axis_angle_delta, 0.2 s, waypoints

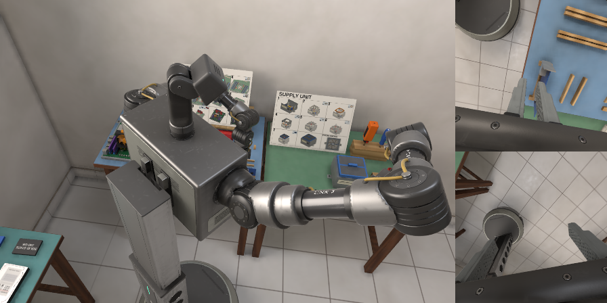R 400 -490 1321, 0 0 -100, 0 -100 0, 110. L 446 117 948, 0 0 -100, 77 64 1, 16. Base. Camera -340 -548 2129, 50 47 -73, 72 -69 4

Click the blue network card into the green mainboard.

right position: 0.0 0.0 0.0
left position: 2.6 -0.4 0.0; rotation: 0.69 -0.18 -0.70 0.7
base: 0.0 0.0 0.0
